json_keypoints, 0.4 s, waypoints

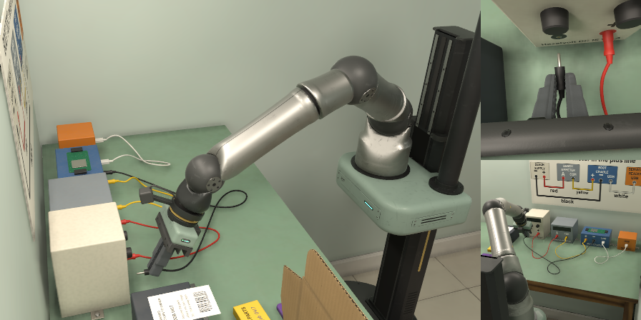R 738 263 52, 46 1 -89, 0 -100 0, 10. Base. Camera 874 1077 743, -31 -82 -48, -94 33 4
{"arm": {"points": [681.9, 262.4, 158.6, 737.6, 278.1, 52.4, 737.7, 248.1, 52.3]}, "base": [0.0, 0.0, 0.000]}

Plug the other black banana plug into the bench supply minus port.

{"arm": {"points": [684.8, 261.3, 157.6, 740.5, 272.1, 51.4, 740.6, 251.9, 51.3]}}
